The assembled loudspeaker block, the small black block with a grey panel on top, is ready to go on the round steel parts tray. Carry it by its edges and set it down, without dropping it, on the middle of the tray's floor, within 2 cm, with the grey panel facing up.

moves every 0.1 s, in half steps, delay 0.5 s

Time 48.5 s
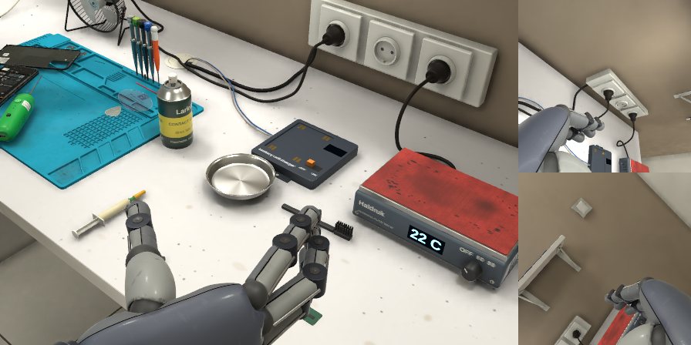C537 R492571330510504599599498490096t515488623i521606624m504606625r487607622l472604602e398619282 L446582490572498431436459435096t515512623i521394624m504394625r487393622l472396602e320601502

hold
Rm500498500
Ri498500500m500481499r500489501l500498501
Ri496500500m500456485r500458494l502476507
Ri495500500m502446462r502437467l506446496
Rm502461457r503452448l507440467
Ri498500500m502484471l505464455
Rl501491467
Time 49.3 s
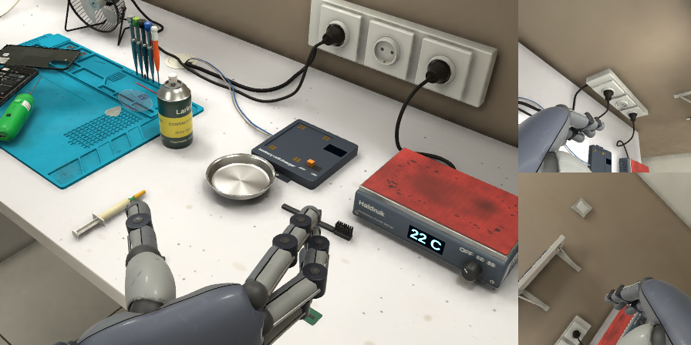C537 R492571330510504599599498490096t515488623i521606624m504606625r487607622l472604602e398619282 L446582490572498431436459435096t515512623i521394624m504394625r487393622l472396602e320601502

Rm500499494l500501486
Rt500501500i500499500m500500495r500500495l500501495
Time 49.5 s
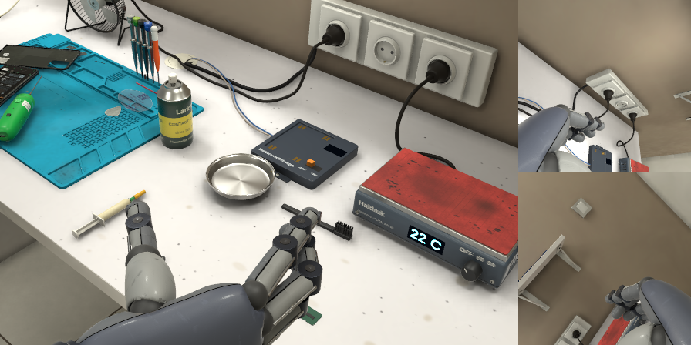C537 R492571330510504599599498490091t515488623i519605624m504582622r487588622l472596606e398619282 L446582490572498431436459435096t515512623i521394624m504394625r487393622l472396602e320601502

R498502504496498498500t500509501i500491501l500501497
R494508512489494496500t500514501i500488501
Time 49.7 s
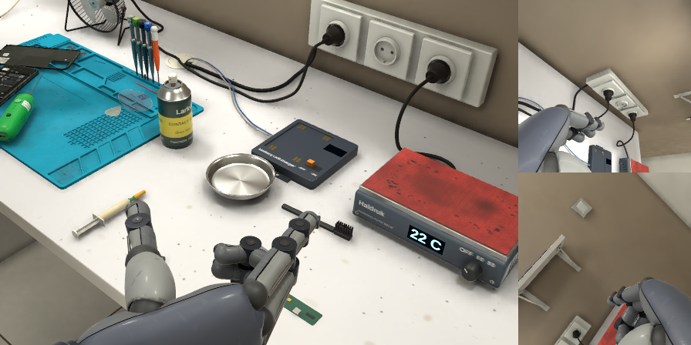C537 R492571330510504599599498490073t515488623i516604624m506547590r489542589l477547595e398619282 L446582490572498431436459435096t515512623i521394624m504394625r487393622l472396602e320601502

R489516524481488492500t500514499i500485495
R485524535473484488500t500512493i500486489
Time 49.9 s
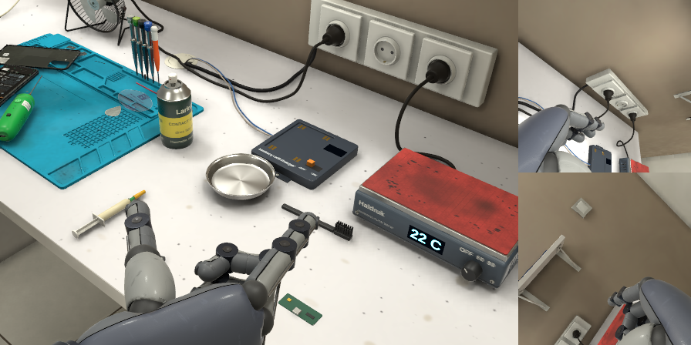C537 R492571330510504599599498490072t515488623i515605624m506543579r490540571l479538565e398619282 L446582490572498431436459435096t515512623i521394624m504394625r487393622l472396602e320601502

R481530543470482488500t500513485i500487484
R479534547469482487500t501510485i501490488
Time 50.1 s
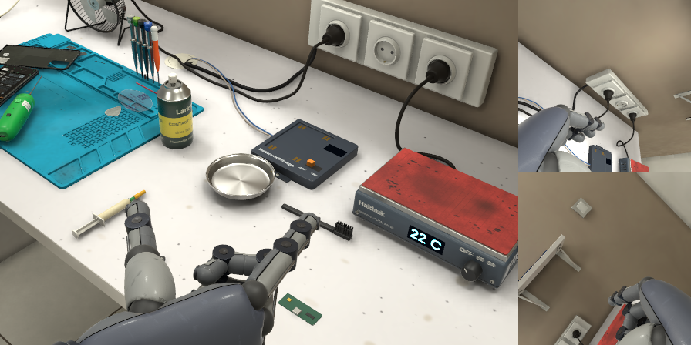C537 R492571330510504599599498490071t515488623i515605624m506543575r490540569l479539561e398619282 L446582490572498431436459435096t515512623i521394624m504394625r487393622l472396602e320601502

R478536549469482487500t501511489i501490494
R479536547469482487500t501511496i501491499
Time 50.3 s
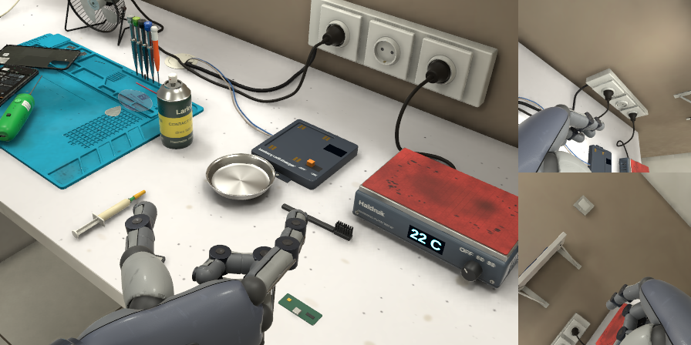C537 R491572332508508599600497492058t515497624i515596625m506543574r490540566l478539560e398618281 L446582490572498431436459435096t515512623i521394624m504394625r487393622l472396602e320601502

R479536547467482488500t501507499i501495500
R480536549467482488500t500502500i500497500
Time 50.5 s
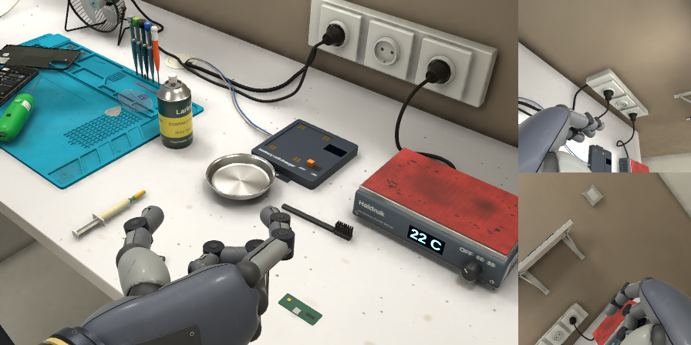C537 R489575335503517599600492498043t515506622i515585619m506543574r490540566l478539560e399617281 L446582490572498431436459434096t515512623i521394624m504394625r487393622l472396602e320601502

R479536547469482487500i500499500
R478538549470482488500
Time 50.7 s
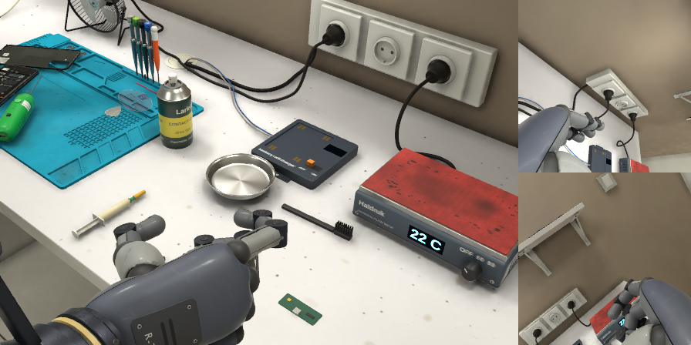C537 R487579340498528596599487506031t516514611i516577609m506543574r490540566l478539560e400617280 L446582490572498431436459434096t515512623i521394624m504394625r487393622l472396602e320601502

R478538549470482488500i500498499e517496509
R479538547469482487500t501503499i501495499m500500499r500500498l501500499e520498512
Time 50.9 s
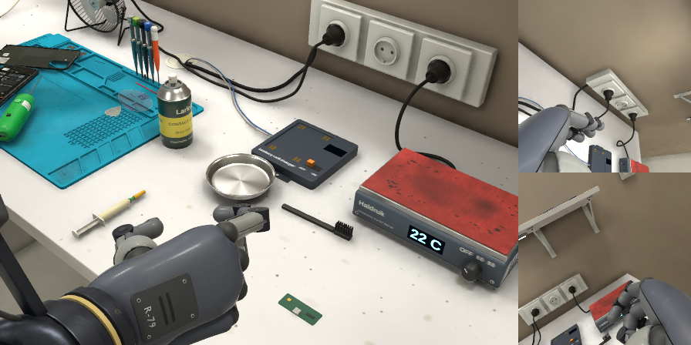C537 R484584345493539592597483515022t517521607i517571608m506543574r490540566l478539560e400616280 L446582490572498431436459434096t515512623i521394624m504394625r487393622l472396602e320601502

R479540547469482487500t500502499i500499499m500501500r500501500l501500500
R479542547469482487500t500504499i500498499m500500499r500500499l500500499
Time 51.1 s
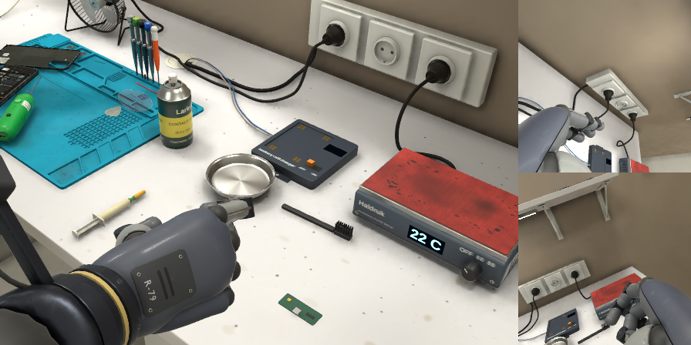C537 R482588350489551586595481523018t517524607i517569608m506543574r490540566l478539560e402615280 L446582490572498431436459434096t515512623i521394624m504394625r487393622l472396602e320601502

R478542546469482487500t500501501i499503501m500500501r500500501l500500501
R479542545467484488500t500500501
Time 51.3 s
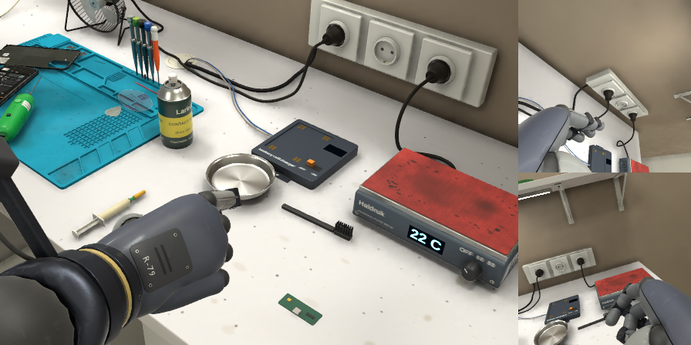C537 R479593355486560579592479532018t517523607i517569608m506543574r490540566l478539560e404614280 L446582490572498431436459434096t515512623i521394624m504394625r487393622l472396602e320601502

R479544545467482488500
R479546545470482488500
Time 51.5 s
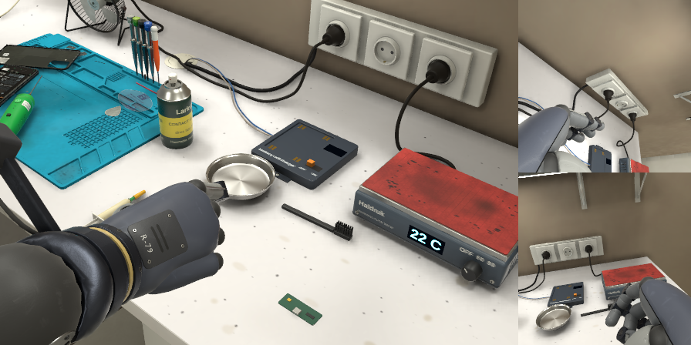C537 R477597360485570570589479541016t517524606i517566607m506543574r490540566l479539559e406614281 L446582490572498431436459434096t515512623i521394624m504394625r487393622l472396602e320601502

R479548545470482488500
R481548543469482487500e523504532
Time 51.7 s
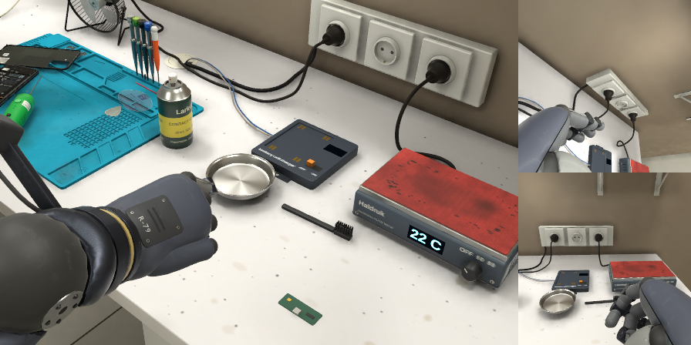C537 R474602365484578560585479549014t517526606i517566607m506544573r490540565l479539559e408613283 L446582490572498431436459434096t515512623i521394624m504394625r487393622l472396602e320601502

R481548541469482487500e523504535
R482546538469482487500e525496528
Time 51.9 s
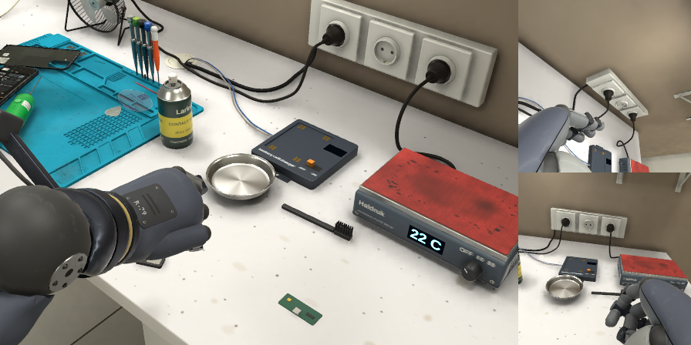C537 R472607369485586549580482557015t517526607i517568608m506543574r490540566l479539560e411612284 L446582490572498431436459434096t515512623i521394624m504394625r487393622l472396602e320601502

R485538530473484488500e530482515
R491526520480488491500e528472503
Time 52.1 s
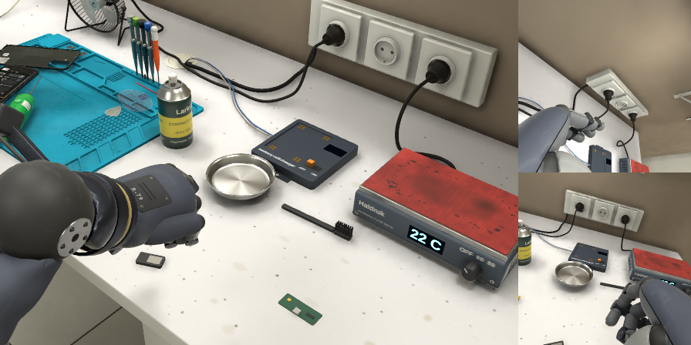C537 R470613374486591538575485564015t517526607i517568608m506543574r490540566l479539560e413612287 L446582490572498431436459434096t515512623i521394624m504394625r487393622l472396602e320601502

R495514509488494494500e520476499
R497506503
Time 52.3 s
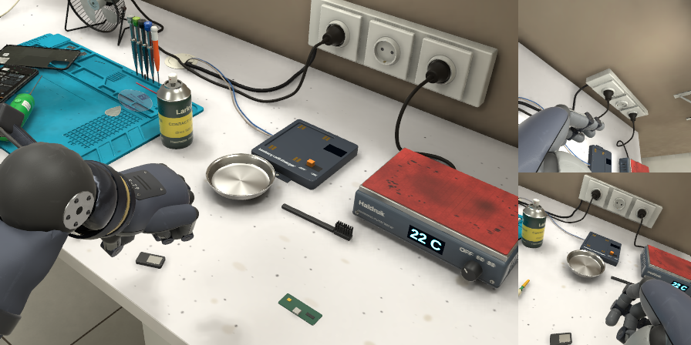C537 R468618378488596526570489570015t517526607i517568608m506543574r490540566l479539560e416612290 L446582490572498431436459434096t515512623i521394624m504394625r487393622l472396602e320601502

hold
R500500500500500500500
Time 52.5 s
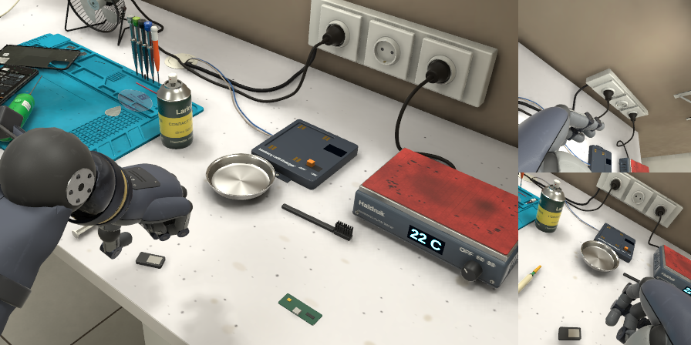C537 R466623382492599514565494576015t517526607i517568608m506543574r490540566l479539560e419612294 L446582490572498431436459434096t515512623i521394624m504394625r487393622l472396602e320601502

hold
R501504504
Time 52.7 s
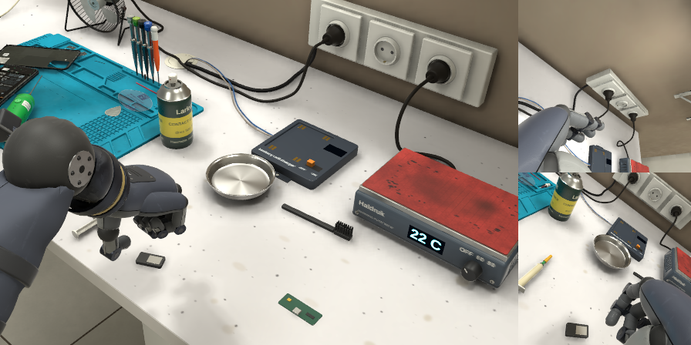C537 R465626384495600506561499579015t517526607i517568608m506543574r490540566l479539560e422609294 L446582490572498431436459434096t515512623i521394624m504394625r487393622l472396602e320601502

R503510510e507494502
R504520517e510490502
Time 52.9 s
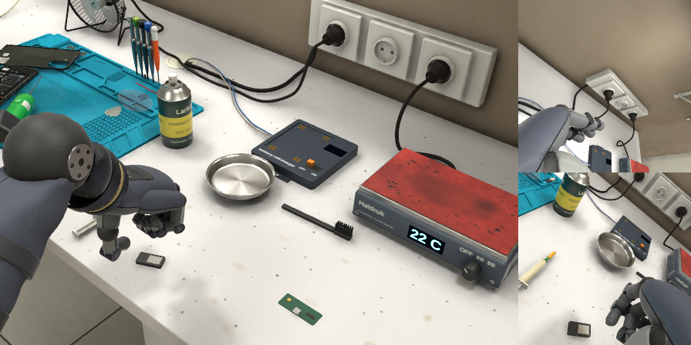C537 R464627384496600503560500580015t517526607i517568608m506543574r490540566l479539560e423608294 L446582490572498431436459435096t515512623i521394624m504394625r487393622l472396602e320601502

R506530523e509496508
R504538525e506500511
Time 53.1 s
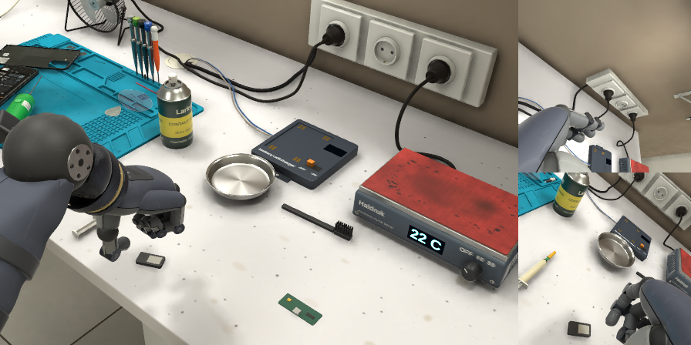C537 R464627384496600503560500580015t517526607i517568608m506543574r490540566l479539560e423608294 L446582490572498431436459435096t515512623i521394624m504394625r487393622l472396602e320601502

R503540520e506498508
R504538515500502500500e504498505
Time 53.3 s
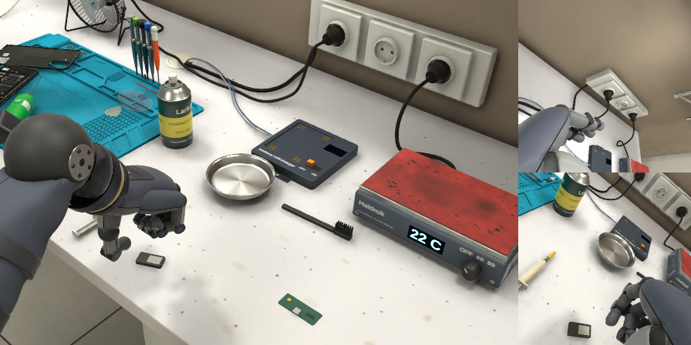C537 R465628385496600503560500580015t517526607i517568608m506543574r490540566l479539560e423608294 L446582490572498431436459435096t515512623i521394624m504394625r487393622l472396602e320601502

R502532509
R501528504
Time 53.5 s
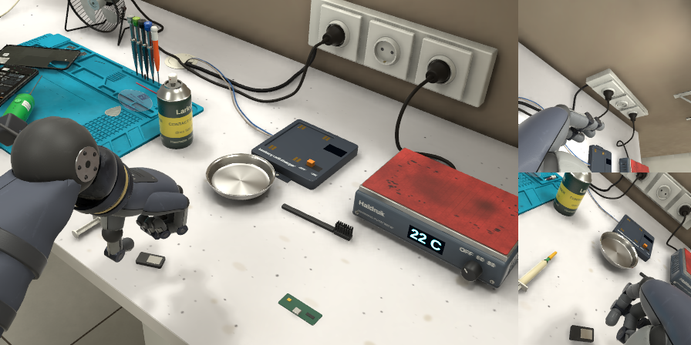C537 R465630387496600503560500580015t517526607i517568608m506543574r490540566l479539560e424607295 L446582490572498431436459434096t515512623i521394624m504394625r487393622l472396602e320601502

R500526503e499500498
R500520503e503492495
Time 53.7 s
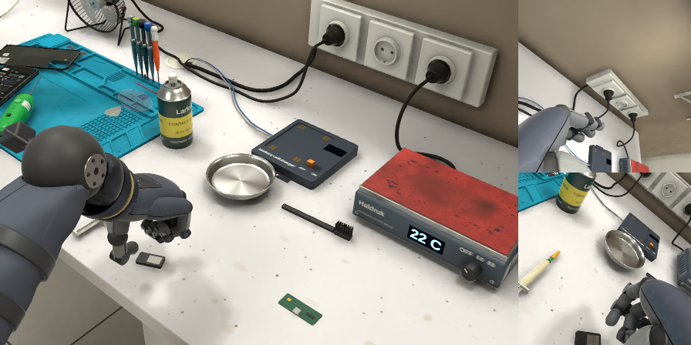C537 R465635390496600503560500580015t517526607i517568608m506543574r490540566l479539560e425607296 L446582490572498431436459434096t515512623i521394624m504394625r487393622l472396602e320601502

R500514500e505490493
R500508500e503494495
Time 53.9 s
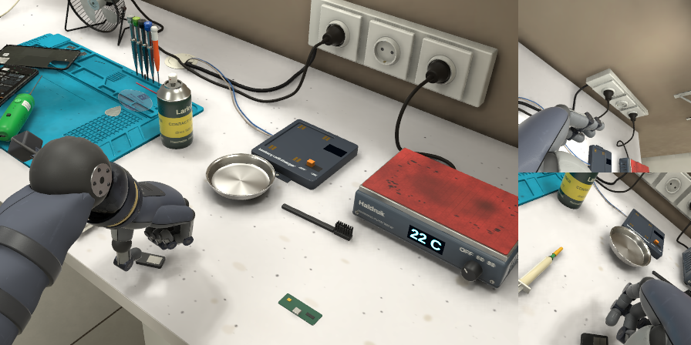C537 R466639391496600503561500580015t517526607i517568608m506543574r490540566l479539560e425607296 L446582490572498431436459434096t515512623i521394624m504394625r487393622l472396602e320601502

hold
hold
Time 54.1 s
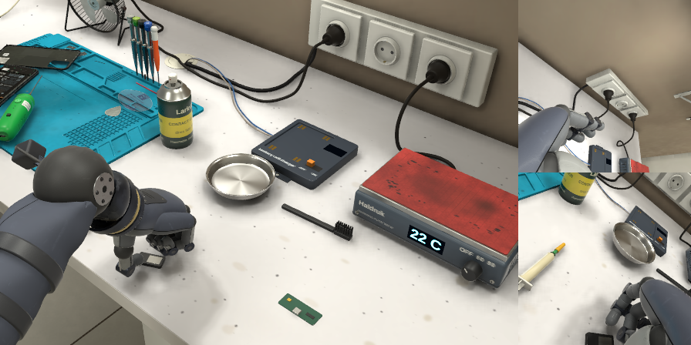C537 R466642391496600503561500580015t517526607i517568608m506543574r490540566l479539560e425607297 L446582490572498431436459435096t515512623i521394624m504394625r487393622l472396602e320600502

Rt500501500i500500501
Rt501505500i501495500
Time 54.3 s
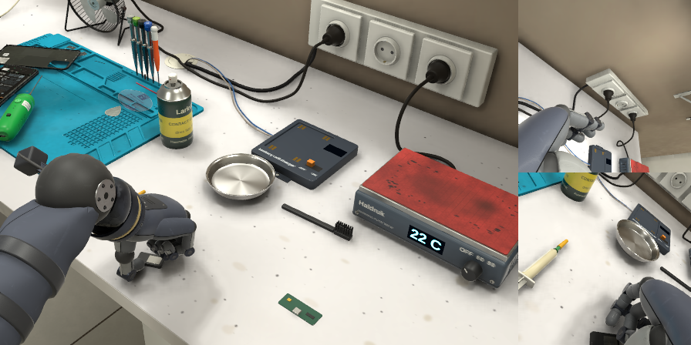C537 R466644392496600503561500579015t517526607i517568608m506543574r490540566l479539560e425607296 L446582490572498431436459435096t515512623i521394624m504394625r487393622l472396602e320600502

hold
R499506498
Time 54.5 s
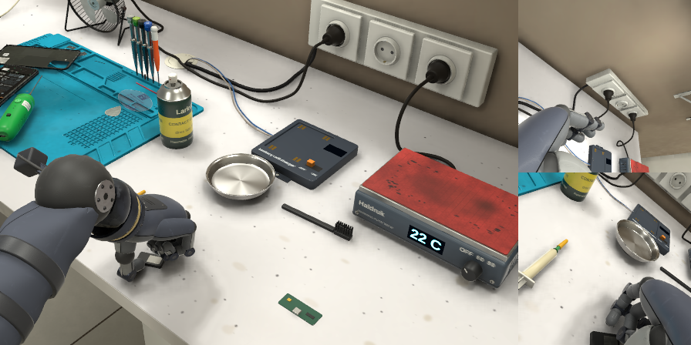C537 R466644392496600503561500579015t517526606i517568607m506543574r490540566l479539560e426606296 L446582490572498431436459435096t515512623i521394624m504394625r487393622l472396602e320601502

R499506498i500496501
Ri500496501
Rt500502501i500496501
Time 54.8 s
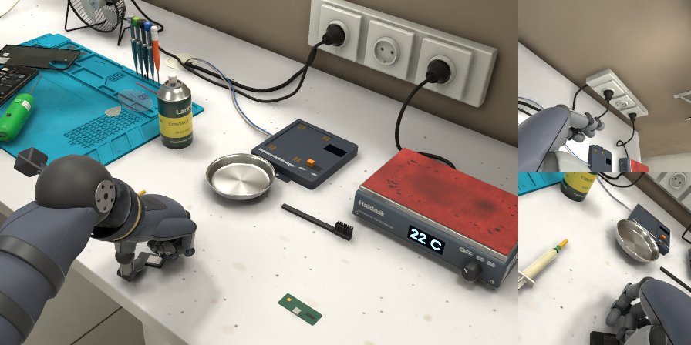C537 R466644392496600503561500579015t517526606i517568607m506543574r490540566l479539560e426605296 L446582490572498431436459435096t515512623i521394624m504394625r487393622l472396602e320601502

Rt500499500i500499500l500500499
Rt500502498i500498498m500500498r500500498l500500498
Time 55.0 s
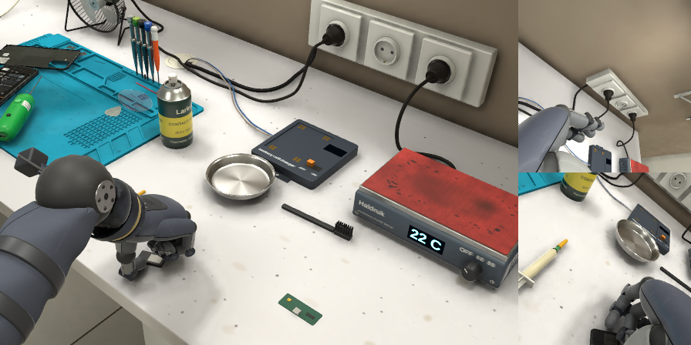C537 R466644392496600503561500579010t517529606i518564607m506543574r490540566l479539560e426606296 L446582490572498431436459435096t515512623i521394624m504394625r487393622l472396602e320601502

Rt500505497i501495497m500500497r500500497l500500497
Rm500500497r500500497l501500497
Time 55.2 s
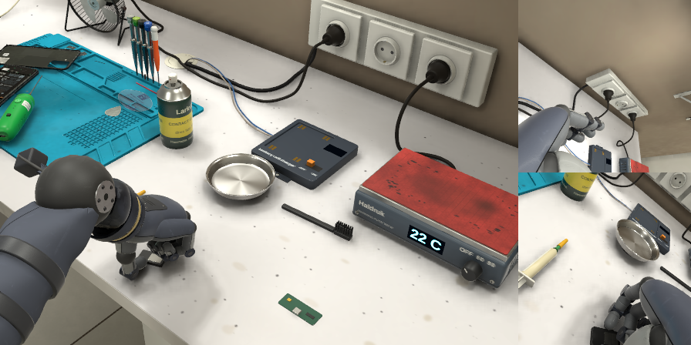C537 R466644392496600503561500579008t518530606i518563607m506543574r490540566l479539560e426605296 L446582490572498431436459435096t515512623i521394624m504394625r487393622l472396602e320601502

Rt500505499i501494499m500500497r500500497
Rm500500497r500500497l501501498
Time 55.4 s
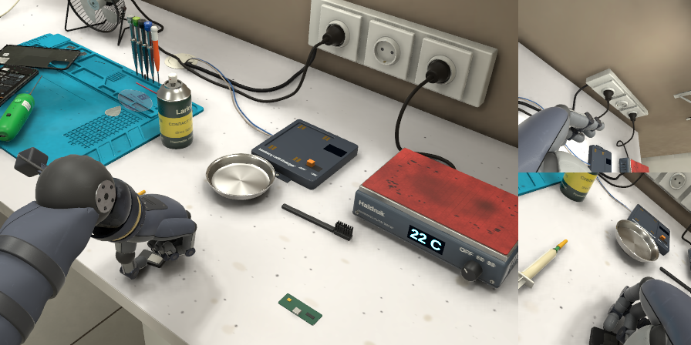C537 R466644392496600503561499579007t518530607i518561608m506543574r490540566l479539560e426605296 L446582490572498431436459435096t515512623i521394624m504394625r487393622l472396602e320601502

Ri501494498m500500497r500500497l500500498
Rm500500497r500500497l500500498
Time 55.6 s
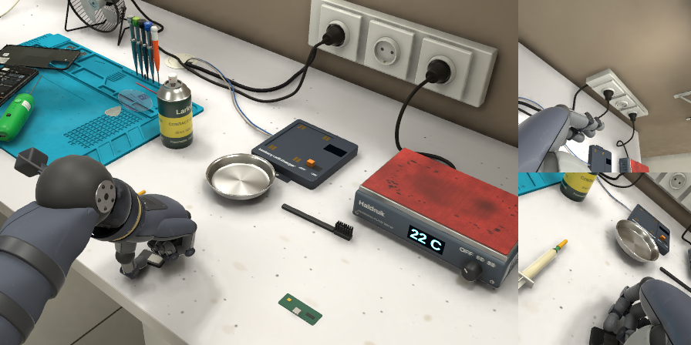C537 R466644392496600503561500579007t518530606i518561607m506543574r490540566l479539559e426606296 L446582490572498431436459435096t515512623i521394624m504394625r487393622l472396602e320601502

hold
Rm500500497r500501497l500501498
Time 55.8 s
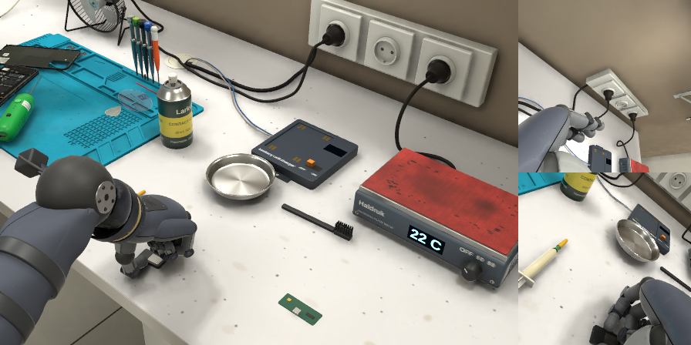C537 R466644392496600503561500579006t518532605i518561607m506544571r490540563l479539557e426606296 L446582490572498431436459435096t515512623i521394624m504394625r487393622l472396602e320601502

hold
Rm500500497l500501498
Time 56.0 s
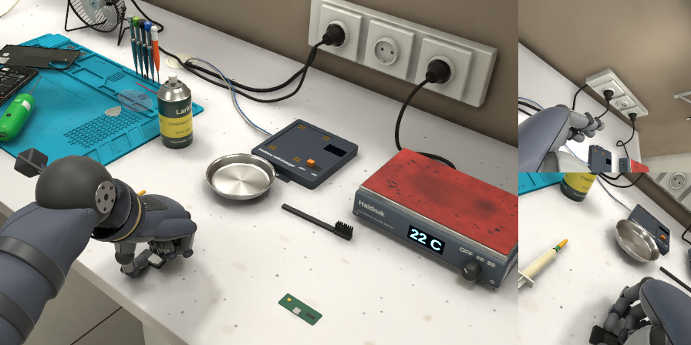C537 R466644392496600504561499579006t518532606i518561607m506544569r490540562l479540556e426606296 L446582490572498431436459435096t515512623i521394624m504394625r487393622l472396602e320601502

R499504498m500501498r499501499
R499498498
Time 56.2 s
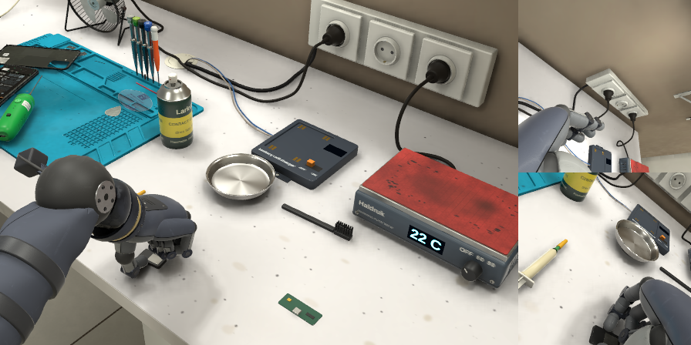C537 R466644392496600503561499579006t518532606i518561607m506544567r491540559l479540554e426605296 L446582490572498431436459435096t515512623i521394624m504394625r487393622l472396602e320601502

R500490500
R504480505t500506498i501493497r500502499l500501499
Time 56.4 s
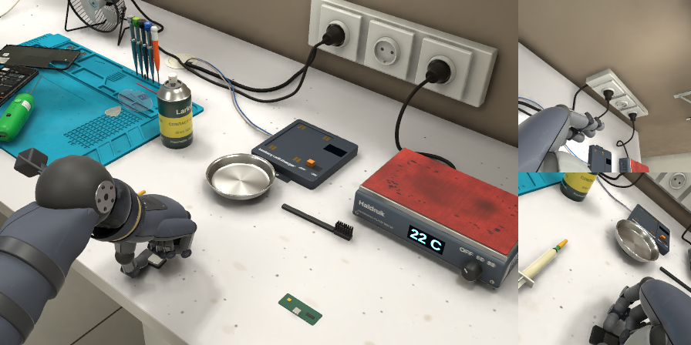C537 R466644392496600503561499579006t518532606i518561607m506544565r491540558l479540553e426605296 L446582490572498431436459435096t515512623i521394624m504394625r487393622l472396602e320601502

R507470512500502500500
R512464518500504500500
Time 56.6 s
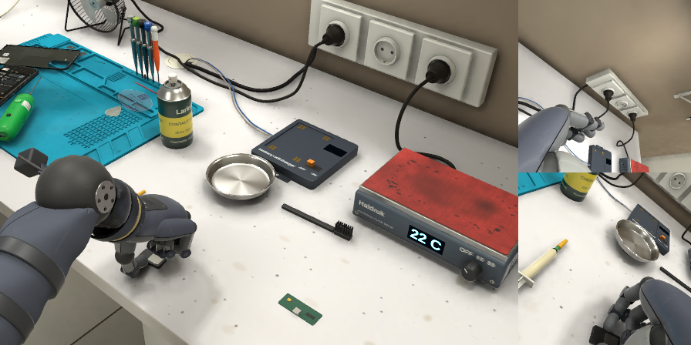C537 R466644392496600503561500580006t518532606i518561607m506544564r491541557l479541552e426605296 L446582490572498431436459435096t515512623i521394624m504394625r487393622l472396602e320601502

R526462536500506500500
R541460557500506500500
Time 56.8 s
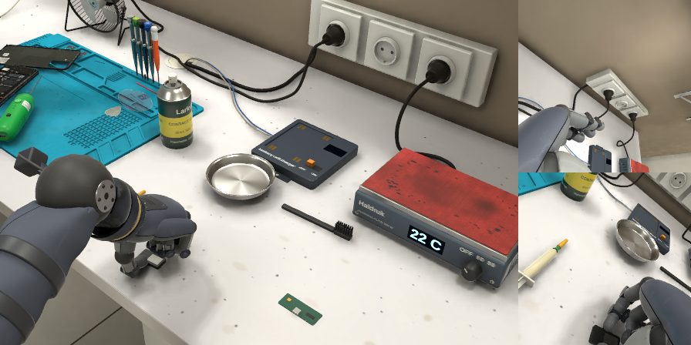C537 R466643391496600503561500580006t518532606i518561608m506544563r490541557l478541552e426605296 L446582490572498431436459435096t515512623i521394624m504394625r487393622l472396602e320601502

R550466572500508500500
R555476579500508500500
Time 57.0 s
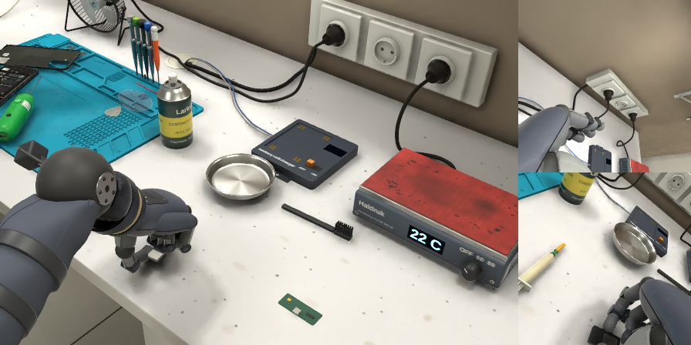C537 R466641392496600503561500579006t518532607i518561608m506545563r490542556l478542551e427605296 L446582490572498431436459435096t515512623i521394624m504394625r487393622l472396602e320601502

R557486580500508500500
R557494580500508500500e533460586
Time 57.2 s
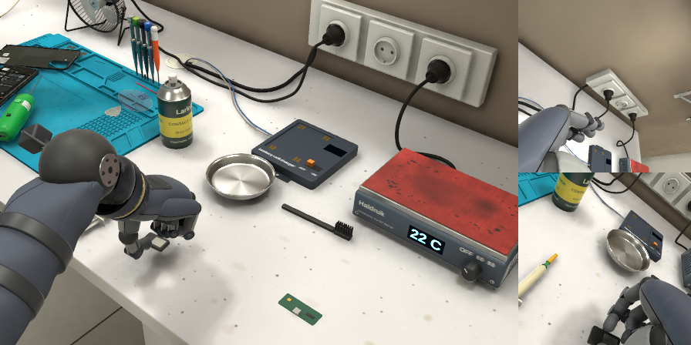C537 R468637395496600503562500578006t518532607i518561608m506545563r490543556l478542551e429603298 L446582490572498431436459434096t515512623i521394624m504394625r487393622l472396602e320601502

R557502577500508497500e533446579
R557510575500510497500e521456583
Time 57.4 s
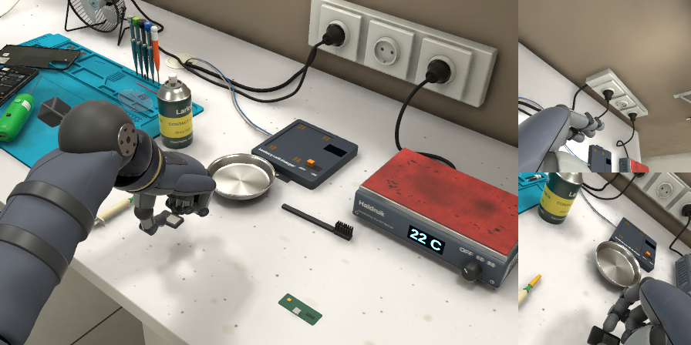C537 R473633402496600503564500577006t518532607i518561608m506545563r490543556l478542551e433601305 L446582490572498431436459434096t515512623i521394624m504394625r487393622l472396602e320601502

R545516559502508499500
R528520539502506499500
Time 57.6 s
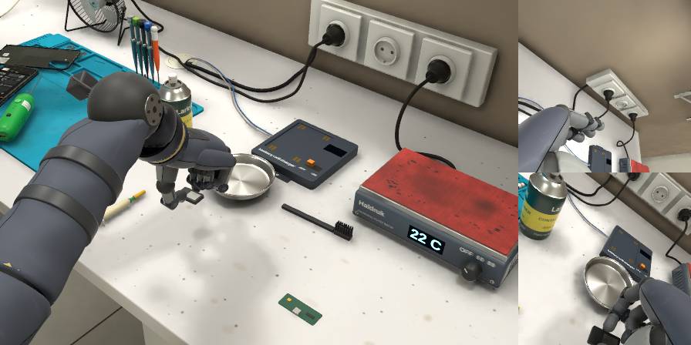C537 R479631411495600503566501575006t518532607i518561608m506545563r490543556l478542551e437599314 L446582490572498431436459434096t515512623i521394624m504394625r487393622l472396602e320601502

R515518519500504497500
hold
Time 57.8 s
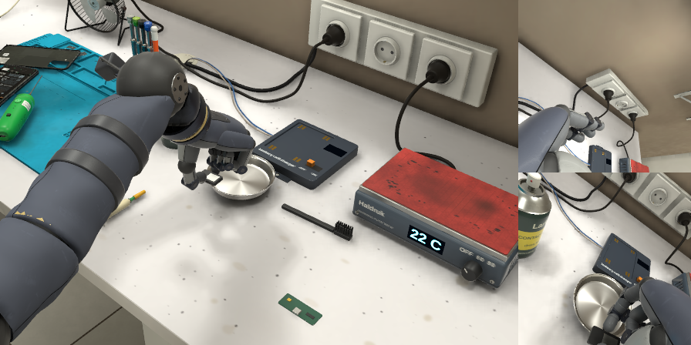C537 R485630419495600503569501573006t518532607i518560608m506545563r490543556l478542551e440595324 L446582490572498431436459434096t515512623i521394624m504394625r487393622l472396602e320601502

hold
R502502499
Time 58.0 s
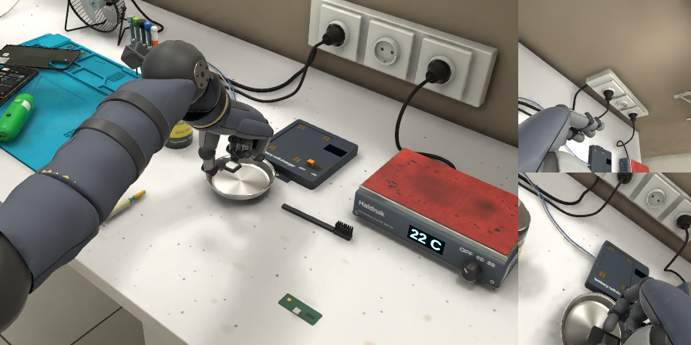C537 R491631427495600503571501570006t518532607i518560608m506545563r490543556l478542551e443590333 L446582490572498431436459434096t515512623i521394624m504394625r487393622l472396602e320601502

R505510496
R505518493e501500494
